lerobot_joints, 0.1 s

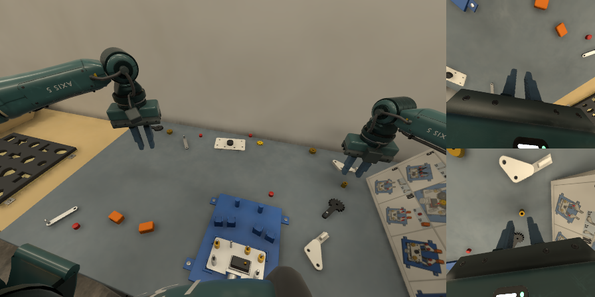R joints 87 31 -94 60 -89 84 29, 594 -244 74, -1 1 -100, 0 -100 -1, 28. L joints 96 69 -89 105 -85 97 -115, 430 348 169, -1 0 -100, -48 88 0, 18. Torso joints 353. Base. Head 17 40. Camera 111 25 491, 73 22 -64, 29 -96 0
{"right_j1.pos": 87.0, "right_j2.pos": 31.2, "right_j3.pos": -93.7, "right_j4.pos": 60.3, "right_j5.pos": -89.1, "right_j6.pos": 84.4, "right_j7.pos": 29.2, "right_grip.pos": 25, "left_j1.pos": 96.5, "left_j2.pos": 68.6, "left_j3.pos": -88.9, "left_j4.pos": 105.0, "left_j5.pos": -85.4, "left_j6.pos": 96.6, "left_j7.pos": -114.7, "left_grip.pos": 16, "t1.pos": 353.2, "forward.pos": 0.0, "left.pos": 0.0, "turn_left.pos": 0.0, "pan.pos": 17.0, "tilt.pos": 40.2}

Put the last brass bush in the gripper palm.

{"right_j1.pos": 84.0, "right_j2.pos": 30.2, "right_j3.pos": -94.4, "right_j4.pos": 58.2, "right_j5.pos": -90.6, "right_j6.pos": 81.1, "right_j7.pos": 28.2, "right_grip.pos": 25, "left_j1.pos": 96.5, "left_j2.pos": 68.6, "left_j3.pos": -88.9, "left_j4.pos": 105.0, "left_j5.pos": -85.4, "left_j6.pos": 96.6, "left_j7.pos": -114.7, "left_grip.pos": 16, "t1.pos": 353.2, "forward.pos": -0.1, "left.pos": 0.3, "turn_left.pos": 0.0, "pan.pos": 16.8, "tilt.pos": 40.2}
